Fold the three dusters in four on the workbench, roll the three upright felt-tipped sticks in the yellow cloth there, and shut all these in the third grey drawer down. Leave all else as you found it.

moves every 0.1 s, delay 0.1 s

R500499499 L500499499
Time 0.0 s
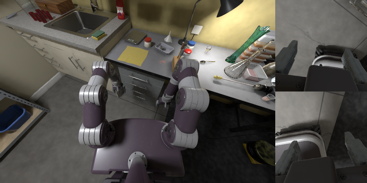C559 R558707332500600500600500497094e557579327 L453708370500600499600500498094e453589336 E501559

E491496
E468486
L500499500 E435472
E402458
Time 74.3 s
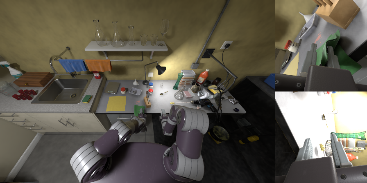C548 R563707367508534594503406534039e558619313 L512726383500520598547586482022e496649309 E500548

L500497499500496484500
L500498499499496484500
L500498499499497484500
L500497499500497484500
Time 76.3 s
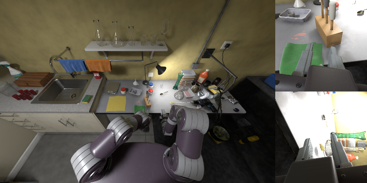C548 R563707367508534594503406534039e558619313 L520714374510533594596523482034e503628308 E500548

L500492489498501496500
L500494492
L500496496500500499500
hold
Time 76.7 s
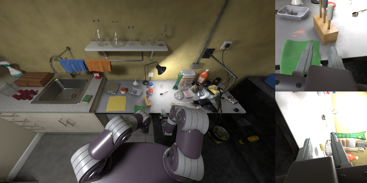C548 R563707367508534594503406534039e558619313 L521711369513535593597517480034e504623307 E500548

hold
R498494499499500500500 L494495498498501498500
R496489499497500500503 L489489496496501495503
R494483499495500500500 L483483495494500493500
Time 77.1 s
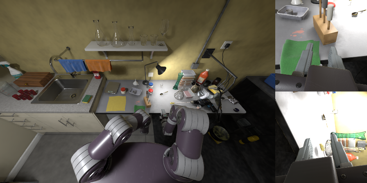C548 R563706367508534594503406534039e558617313 L520710369514536592597515480034e503621307 E500548

R493479499494500500500 L479478495492501491500
R492475499493500501500 L476473496490501489500
R491472499492500501500 L474471496488501488505
R491471500492500501500 L475470496488501488500
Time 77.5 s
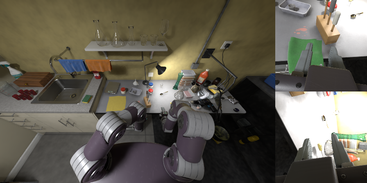C548 R560698367508543590503410543042e555604313 L512701367520545587597499478037e496606312 E500548

R490470501491500501503 L477469497489501488500
R490470501492500501500 L480469497489501488500
R490470501492499500500 L481467498489499488500
R490469501494498500500 L482467500491495489500
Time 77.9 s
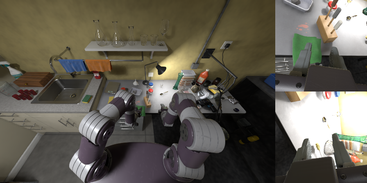C548 R557685367507554584505416554045e551585309 L502688365531555578595478478039e482587315 E500548

R488468501496497500500 L483466502492490490503
R488468502496497500500 L484466503493488491500
R488468503496497500500 L485466504493487491500
R488468504496497500500 L485466505493487491500
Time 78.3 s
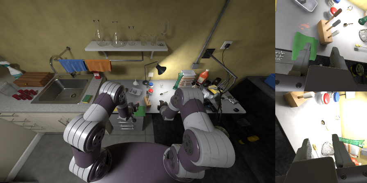C548 R552672368504560580503420560045e548570303 L495673366530560574592462494042e472571311 E500548

R487467505497496500500 L486465506493487491500
R486467505497496500500 L486465508494487491500
R486467506496497500500 L487464509494487491500
R486466506496497500500 L488464508493487491500
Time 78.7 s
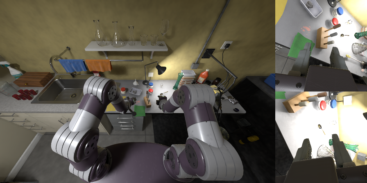C548 R547658370500564577499423564045e546559295 L489659369524564573585450516042e466557303 E500548

R486465506497496500500 L488463509493488491503
R486465507497496500500 L489463509493488491500
R486465507496497501500 L489463509493487491500
R484463508497497501500 L489462510494487491500
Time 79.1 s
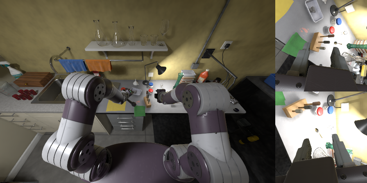C548 R541643373497568573496427568045e545550287 L484643373520568570572441536045e461547293 E500548

R484462509497497500500 L489461511495487491500
R483461511497496500500 L489461512495487491500
R481460512497496499500 L489459514495487491500
R481459514497496500500 L489459515495487491500
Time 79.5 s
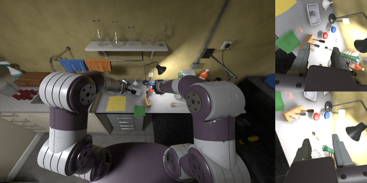C548 R534627378493572569493431572045e544544282 L479627378516572567555437555045e458541286 E500548

R481458516497497500500 L489458517495487491500
R482459518498497500500 L490459518496486492500
R484460519498497500500 L492461519496486492500
R487462519498501500500 L492462520497486493500
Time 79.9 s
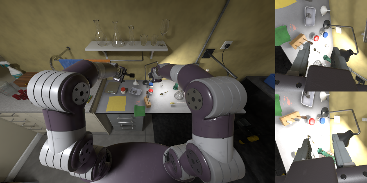C548 R526609385490575565489434574045e542542283 L475609386512575565533436569045e456539285 E500548

R489463520499505500500 L492463520498486494500
R491467520500508500500e491494519 L493467520500486495500e501503507
R493472519501509500500 L494472519501487496500
R495479515501508500500 L496479516500489498500
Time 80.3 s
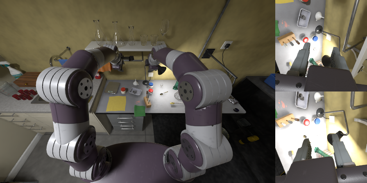C548 R522594394494577563493436577045e539541290 L472594395506577564511436576045e457540290 E500548

R498486511501506500500 L498486511500493499500
R499492506 L499492505501496499500
L500496500501499500500
hold
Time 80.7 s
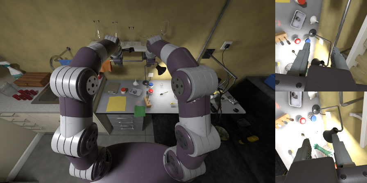C548 R520588399500577564500436577045e537543295 L470588400500577564500436577045e458543294 E500548

hold
hold
hold
L501500500
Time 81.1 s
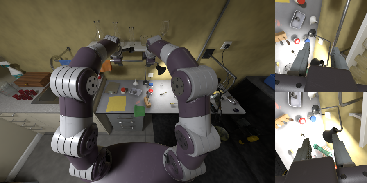C548 R520588400500577564500436577045e537543295 L470587400500577564500436577045e458543295 E500548

hold
R501499498
hold
hold
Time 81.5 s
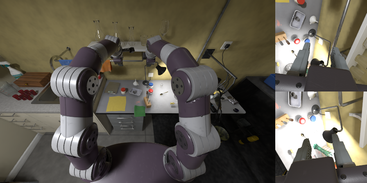C548 R520588400500577564500436577045e537543295 L471588400500577564500436577045e458543295 E500548

hold
R500502499 L500502499
R500508499e500509502 L501508499e500509501
R500516499e500518501 L500516498e500518501
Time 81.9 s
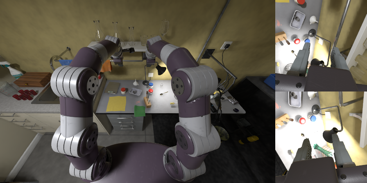C548 R520589400500577564500436577045e537543295 L471588400500577564500436577045e458543295 E500548

R500522499e500523501 L500522498e500522501
R500524499e500522501 L500524499e500522501
R500522498e500521501 L500522499e500521501
R500519498e500521501 L500518498e500521501
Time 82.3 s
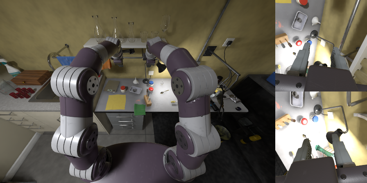C548 R520590400500577564500436577045e537542295 L471590400500577564500436577045e458542295 E500548

R500511498e500519501 L500511498e500520501
hold
R500499499
hold
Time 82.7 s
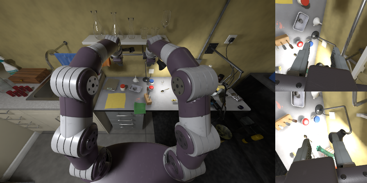C548 R520588400500576564500436576045e537543295 L471587400500577564500436577045e458543295 E500548

hold
L501500499
B500501500
B503506500
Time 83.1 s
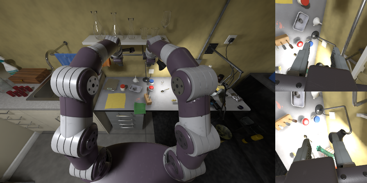C548 R520588400500577564500436577045e537543295 L471588400500577564500436577045e458543295 E500548

B507514500
B511523500
L494501501 B515531500
B519539500
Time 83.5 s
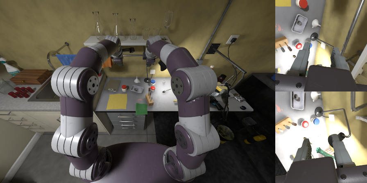C548 R520588400500576564500436576045e536543295 L470588401500577564501436577045e458543295 E500548

B522546500
B524551500
B526555500
B528559500
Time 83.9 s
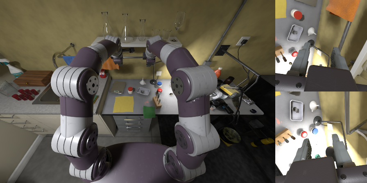C548 R520588400500577564500436577045e539543294 L471588400500577564500436577045e461543294 E500548

B529561501
B529561501
B529561500
B528559500
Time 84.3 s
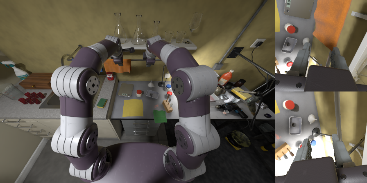C548 R520588400500577564500436577045e540543293 L471588400500577564500436577045e462543293 E500548

B526555500
B524550500
B521545500
B518538500
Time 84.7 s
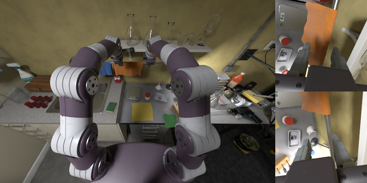C548 R520588399500577564500436577045e540543293 L471588400500577564500436577045e462543293 E500548

B515530500
B511522500
B506514500
hold
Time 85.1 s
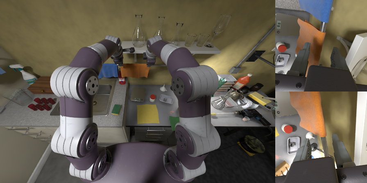C548 R521588399500577564500436577045e539543294 L471588400501577564500436577045e460543294 E500548

hold
hold
hold
hold
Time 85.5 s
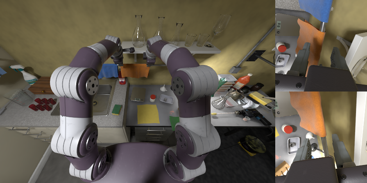C548 R520588400500576564500436576045e536543295 L471587400500577564500436577045e458543295 E500548

hold
hold
hold
hold
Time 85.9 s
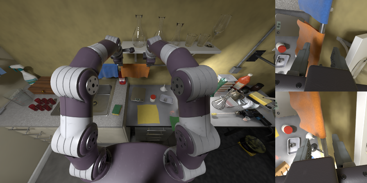C548 R520588400500577564500436577045e537543295 L471588400500577564500436577045e458543295 E500548

hold
R500502502 L500502501
R500506505 L500506504
R500510508 L500510507
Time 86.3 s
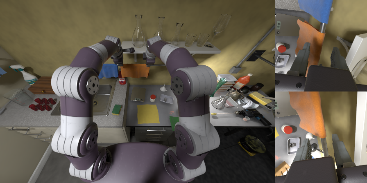C548 R520589401500577564500436577045e537543296 L471589401500577564500436577045e458543295 E500548

R501512510 L501513509
R501513511 L501515511
R500516512 L501516512
R500516513 L500517512
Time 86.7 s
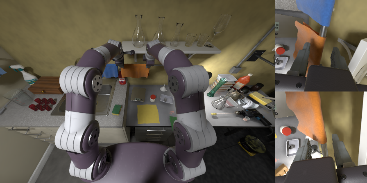C548 R521595405500577564500436577045e536546300 L471595406500577564500436577045e459546300 E500548

R500516513 L500517513
R500516513 L500516513
R500516513 L500516513
R500515512 L500515512
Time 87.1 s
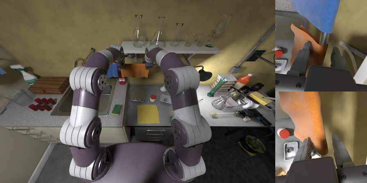C548 R521602412500577564500436577045e535551306 L471603412500577564500436577045e460550306 E500548

R500513510 L500513510
R500510507 L500509507
R500506505 L500506505
R500502502
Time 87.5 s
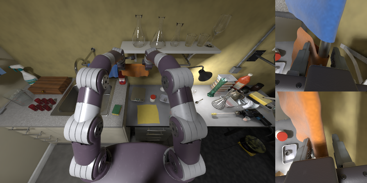C548 R521608416500577564500436577045e534555311 L471608416500577564500436577045e460555311 E500548

R500500499
hold
hold
L500499499
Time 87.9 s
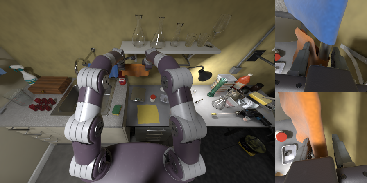C548 R521609417500577564500436577045e534556312 L471609417500577564500436577045e460555312 E500548

hold
hold
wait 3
R500499499500500500497 L500499499500500500497
hold
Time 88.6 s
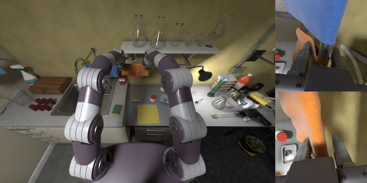C548 R521609417500577564500436577045e534556312 L471609417500577564500436577045e460555312 E500548

R500499499500500500497 L500499498500500500497
hold
R500499498500500500497 L500499498501500500497
hold
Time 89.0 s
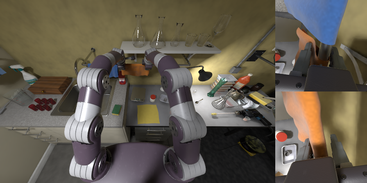C548 R520609417500577564500436577039e534556312 L471609417500577564500436577039e460555312 E500548

R500499498500500500497 L500499499500500500497
hold
R501499499501500500497 L500499499500500500497
hold
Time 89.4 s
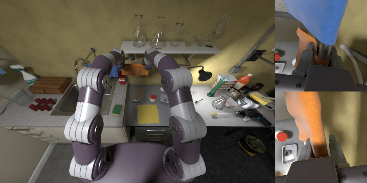C548 R520609417500577564500436577033e534556312 L471609417500577564500436577033e460555312 E500548

R500499498500500500497 L501499498500500500497
hold
R500499499500500500497 L500499499500500500497
hold
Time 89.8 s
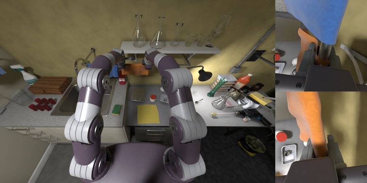C548 R520609417500576564500436576027e534556312 L471609417500577564500436577027e460555312 E500548

R500500498500500500497 L500499498500500500497
hold
R500500498
hold
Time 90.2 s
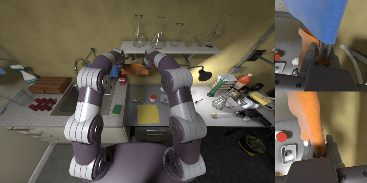C548 R520609417500576565500435576023e534556312 L471609417500577564500436577023e460555312 E500548

hold
hold
hold
hold
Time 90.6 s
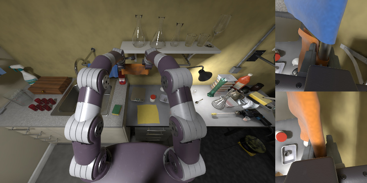C548 R521609417500576564500436576023e534556312 L471609417500577564500436577023e460555312 E500548

hold
hold
R500499497 L500499498
R500498496 L500498497
R500496495 L500496496
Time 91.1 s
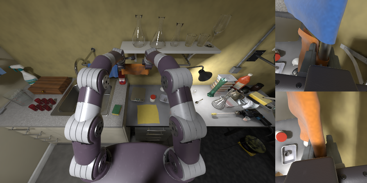C548 R521609417500577564500436577023e534556312 L471609417500577564500436577023e460555311 E500548

R500495494 L500494495501500500497
R500493493 L500493494
R500493492 L500493493500500500500
R500493492 L500492492
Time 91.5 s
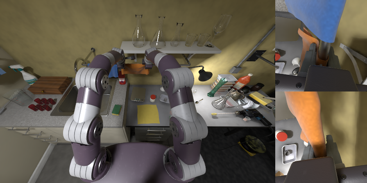C548 R521607415500577564500436577023e534555310 L471607415500576564500436576023e460554309 E500548

R500493492500500500497 L500492492
R501493492 L500493493
R501494493 L500493493
R500495494500500500497 L500494494500500500497
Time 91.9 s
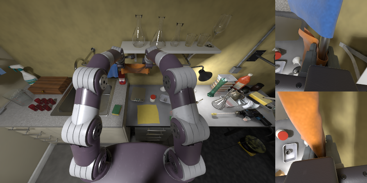C548 R521604413500576564500436576020e535552308 L471605413500577564500436577020e460552308 E500548

R500495495 L501495495
R500495493500500500497 L500494495
R500493492 L500493493500500500497
R500492491 L500492492
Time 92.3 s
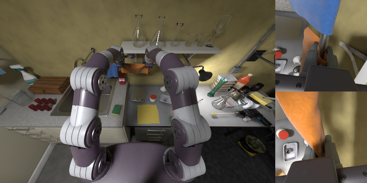C548 R521603412500576565500435576018e535551306 L471603411500577564500436577018e460551305 E500548

R501492491 L500492492
R501493492 L500493493
R500494493 L500493493
R500494493 L500493493
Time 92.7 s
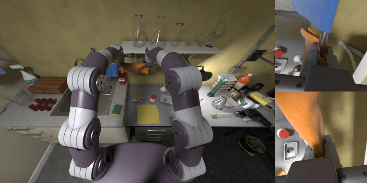C548 R521600410500576565500435576018e535549304 L471600410501577564500436577018e459549304 E500548

R500494493499500500497 L500494494500500500497
R500494495 L500495495
R500494496500500500497 L500495495500500500497
R500494495 L501494495
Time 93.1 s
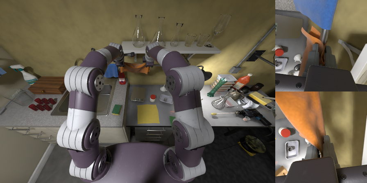C548 R520598408500577564500436577013e535548303 L471598408501577564500436577013e459548303 E500548

R500494494500500500497 L501493494500499500497
R501494494 L500494494
R501494494 L500495495
R500496496 L500496496
